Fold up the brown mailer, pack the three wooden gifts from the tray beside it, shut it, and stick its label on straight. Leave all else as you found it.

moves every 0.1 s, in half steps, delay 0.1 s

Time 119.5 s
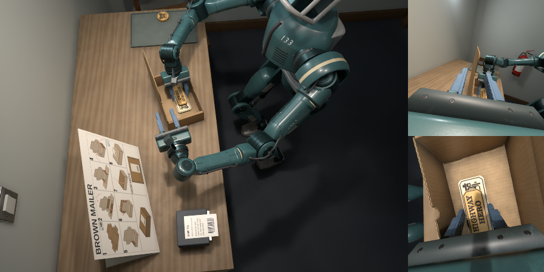C566 R474799438512594469406501466051e493762524 L466741386466500594594500534039e551761363

R490414533495500526500
R483434560499502533514
R471462585510504531500
R461486601522504523524e503466561
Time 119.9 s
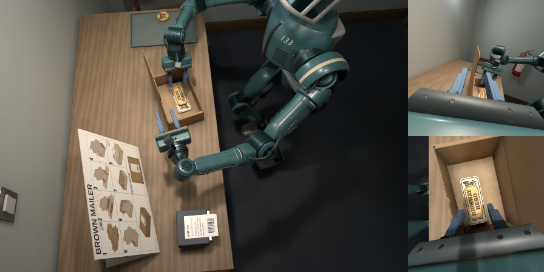C566 R472782445494594466408482466051e492756532 L466741386466500594594500534039e551761363

R458498604527504514500
R457498606526504510525
R460500605524504504500
R462500605520504499500
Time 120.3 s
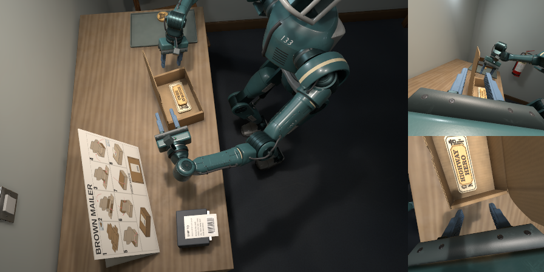C566 R463780468481597483409476465063e494750545 L466741386466500594594500534039e551761363

R466502605517502495500
R468504605517502495500e523482553
R472506607516502497500e524478551
R474506608516502497500
